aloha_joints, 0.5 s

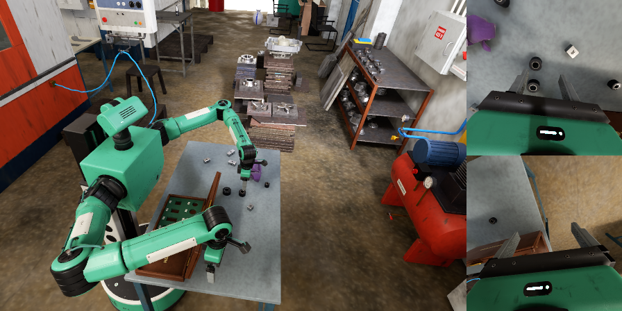R joints 127 53 -113 92 -68 97 -145, 590 -363 1079, 0 0 -100, 0 -100 0, 110. L joints 102 45 -103 105 97 -83 64, 573 216 895, 0 0 -100, 10 -100 0, 64. Torso joints 529. Base. Camera 728 -819 1899, -17 77 -62, 97 24 4
[1.778, 0.790, -1.800, 1.836, 1.688, -1.451, 1.118, 0.58, 2.219, 0.931, -1.968, 1.603, -1.194, 1.695, -2.522, 1.00, 0.529, 0.000, 0.000, 0.000]

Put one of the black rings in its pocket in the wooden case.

[1.728, 0.851, -1.862, 1.886, 1.618, -1.380, 1.128, 0.58, 2.219, 0.931, -1.968, 1.603, -1.195, 1.695, -2.522, 1.00, 0.529, 0.000, 0.000, 0.000]
